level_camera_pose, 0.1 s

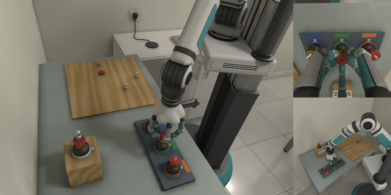R 109 572 497, 0 100 0, -56 0 -83, 29, tips 0 -23 146, 22 -8 147, 13 17 146, -14 18 146, -21 -7 147. Base. Camera 668, 5 64 77, 100 -8 0
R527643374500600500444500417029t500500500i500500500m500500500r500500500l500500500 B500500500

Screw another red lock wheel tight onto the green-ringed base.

R527644374500600500444500417015t500509496i487505494m494489494r508489494l515505493
